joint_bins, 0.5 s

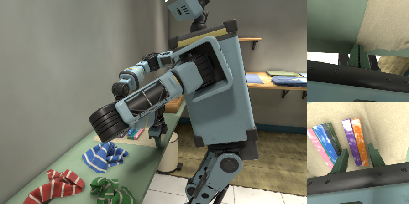R joints 97 12 -106 88 82 -71 -11, 444 -11 41, 0 1 -100, 100 -1 0, 48. L joints 79 40 -109 139 46 -72 105, 214 100 21, 0 -21 -98, -1 -98 21, 1. Torso joints 485. Base. Camera -40 988 548, 28 -90 -32, -96 -28 -3

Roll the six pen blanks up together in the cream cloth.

122 126 126 123 123 132 127 111 128 128 128 128 128 128 128 0 128 128 128 128
